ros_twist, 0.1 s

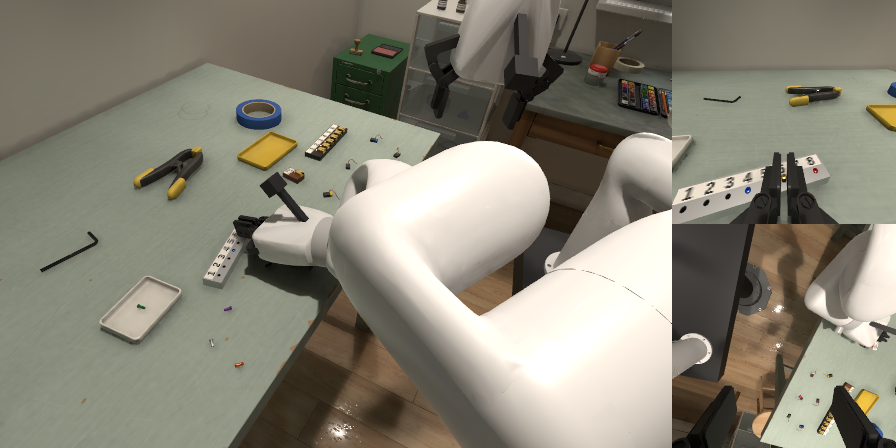R 352 -171 1108, 4 8 -100, 96 29 6, 89. L 650 -78 864, 94 -15 -29, -16 -99 0, 5. Camera 368 387 1362, 20 -72 -67, -94 -34 7

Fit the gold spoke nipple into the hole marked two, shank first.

right_twist: {linear: {x: 0.000, y: 0.000, z: 0.000}, angular: {x: 0.00, y: 0.00, z: 0.00}}
right_gripper: {position: 0.089}
left_twist: {linear: {x: -0.006, y: 0.040, z: 0.066}, angular: {x: -0.01, y: -0.02, z: 0.04}}
left_gripper: {position: 0.007}
